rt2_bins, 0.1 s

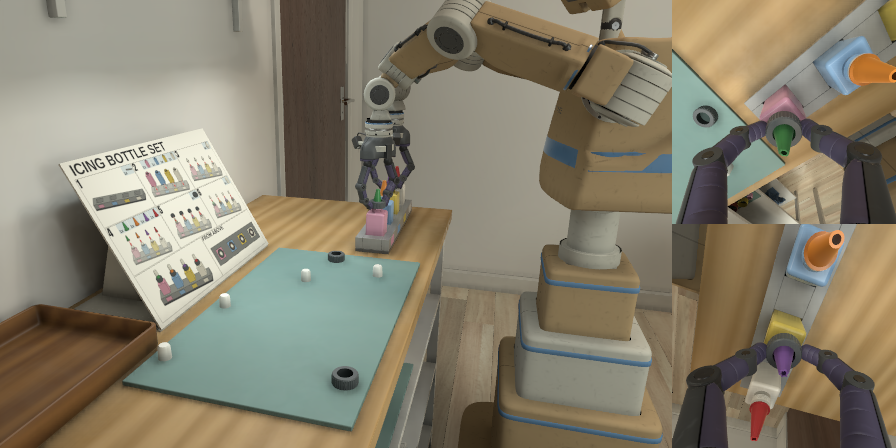R 472 -75 111, -1 0 -100, 96 30 -1, 29, tips 0 -23 146, 0 22 146. L 468 101 109, 0 0 -100, -59 -81 0, 28, tips 0 22 145, 0 -22 146. Base. Camera 229 1233 425, 27 -91 -30, -96 -28 0

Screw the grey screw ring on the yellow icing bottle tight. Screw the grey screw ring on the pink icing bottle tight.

0 128 128 128 128 128 132 225 128 125 129 128 133 129 129 128 128 128 128 132 225 128 135 130 128 118 131 128 128 128
